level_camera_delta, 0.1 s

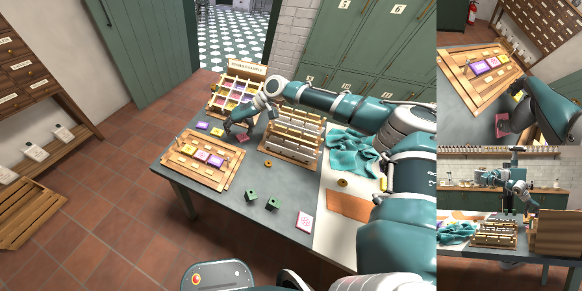R 81 479 456, -1 100 -2, -100 -1 9, 64, tips 15 7 124, 24 86 125, 6 86 125, -10 40 66, -21 39 59. Base. Camera 555, 0 78 63, 100 0 0

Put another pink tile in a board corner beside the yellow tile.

R513513517500465501499t500500500i500500500m500500500r500500499l500500500 B500500500
